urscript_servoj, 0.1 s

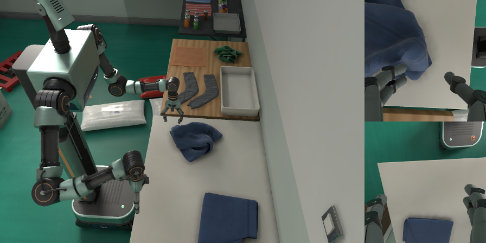R joints 1 55 117 59 -106 -67, 399 -407 254, 0 0 -100, 0 100 0, 126, tips 0 -75 146, 12 74 147, -12 74 147. L joints 12 -1 89 14 -101 3, 483 167 97, 0 -26 -97, -100 0 0, 64, tips 0 41 146, 12 -39 147, -12 -39 147. Torso joints 832. Base. Camera 602 -953 1336, -4 67 -74, 100 7 1
servoj([0.0168, 0.9663, 2.0380, 1.0257, -1.8458, -1.1758]) # right
rq_move(0) # right
set_thumb([0.000, -0.075, 0.146]) # right
set_index([0.012, 0.074, 0.147]) # right
set_middle([-0.012, 0.074, 0.147]) # right
servoj([0.2090, -0.0252, 1.5530, 0.2425, -1.7555, 0.0550]) # left
rq_move(126) # left
set_thumb([0.000, 0.041, 0.146]) # left
set_index([0.012, -0.039, 0.147]) # left
set_middle([-0.012, -0.039, 0.147]) # left
set_torso([0.832])
set_base([0.000, 0.000, 0.0000])

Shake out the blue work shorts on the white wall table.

servoj([0.2107, -0.0297, 1.5327, 0.2369, -1.7369, 0.0509]) # left
set_index([0.012, -0.040, 0.147]) # left
set_middle([-0.012, -0.040, 0.147]) # left
set_base([0.000, 0.000, -0.0002])
